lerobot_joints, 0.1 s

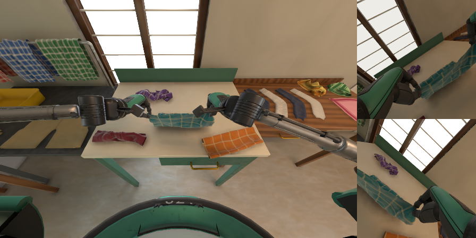R joints 45 57 -57 138 22 -82 66, 426 -127 1032, 22 1 -98, 97 8 22, 0, tips 12 42 124, 19 51 125, 6 45 63, -10 43 56, -22 41 51. L joints 110 69 -124 138 30 -46 89, 422 124 1027, 17 -24 -95, -96 17 -22, 0, tips 15 -41 124, 16 -56 125, 7 -45 63, -10 -43 56, -22 -42 51. Torso joints 340. Base. Head 0 48. Camera 96 0 1392, 64 0 -77, 0 -100 0
{"right_j1.pos": 45.4, "right_j2.pos": 56.6, "right_j3.pos": -57.0, "right_j4.pos": 138.4, "right_j5.pos": 22.1, "right_j6.pos": -81.7, "right_j7.pos": 65.6, "right_grip.pos": 0, "right_thumb_x.pos": 11.6, "right_thumb_y.pos": 41.5, "right_thumb_z.pos": 124.4, "right_index_x.pos": 18.5, "right_index_y.pos": 50.7, "right_index_z.pos": 125.5, "right_middle_x.pos": 6.5, "right_middle_y.pos": 44.8, "right_middle_z.pos": 62.8, "right_ring_x.pos": -9.7, "right_ring_y.pos": 43.2, "right_ring_z.pos": 55.6, "right_little_x.pos": -21.9, "right_little_y.pos": 41.5, "right_little_z.pos": 50.6, "left_j1.pos": 109.8, "left_j2.pos": 68.7, "left_j3.pos": -124.3, "left_j4.pos": 137.8, "left_j5.pos": 29.8, "left_j6.pos": -45.8, "left_j7.pos": 89.1, "left_grip.pos": 0, "left_thumb_x.pos": 15.0, "left_thumb_y.pos": -41.4, "left_thumb_z.pos": 123.9, "left_index_x.pos": 16.1, "left_index_y.pos": -55.8, "left_index_z.pos": 125.1, "left_middle_x.pos": 6.6, "left_middle_y.pos": -45.2, "left_middle_z.pos": 62.9, "left_ring_x.pos": -10.0, "left_ring_y.pos": -43.3, "left_ring_z.pos": 55.5, "left_little_x.pos": -22.0, "left_little_y.pos": -41.9, "left_little_z.pos": 50.8, "t1.pos": 340.2, "forward.pos": 0.0, "left.pos": 0.0, "turn_left.pos": 0.0, "pan.pos": 0.1, "tilt.pos": 48.1}

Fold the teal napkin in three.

{"right_j1.pos": 45.0, "right_j2.pos": 56.9, "right_j3.pos": -56.8, "right_j4.pos": 138.6, "right_j5.pos": 22.5, "right_j6.pos": -81.6, "right_j7.pos": 66.1, "right_grip.pos": 0, "right_thumb_x.pos": 16.7, "right_thumb_y.pos": 54.5, "right_thumb_z.pos": 119.5, "right_index_x.pos": 19.3, "right_index_y.pos": 38.3, "right_index_z.pos": 120.3, "right_middle_x.pos": 6.5, "right_middle_y.pos": 44.6, "right_middle_z.pos": 62.5, "right_ring_x.pos": -9.8, "right_ring_y.pos": 43.4, "right_ring_z.pos": 55.5, "right_little_x.pos": -21.4, "right_little_y.pos": 41.1, "right_little_z.pos": 51.3, "left_j1.pos": 109.3, "left_j2.pos": 69.0, "left_j3.pos": -124.5, "left_j4.pos": 138.1, "left_j5.pos": 29.5, "left_j6.pos": -45.7, "left_j7.pos": 89.2, "left_grip.pos": 0, "left_thumb_x.pos": 16.2, "left_thumb_y.pos": -51.7, "left_thumb_z.pos": 120.3, "left_index_x.pos": 17.4, "left_index_y.pos": -46.3, "left_index_z.pos": 121.8, "left_middle_x.pos": 6.6, "left_middle_y.pos": -45.2, "left_middle_z.pos": 62.7, "left_ring_x.pos": -10.3, "left_ring_y.pos": -42.8, "left_ring_z.pos": 55.6, "left_little_x.pos": -21.4, "left_little_y.pos": -41.1, "left_little_z.pos": 51.5, "t1.pos": 340.2, "forward.pos": -0.1, "left.pos": 0.0, "turn_left.pos": 0.0, "pan.pos": 0.0, "tilt.pos": 48.1}
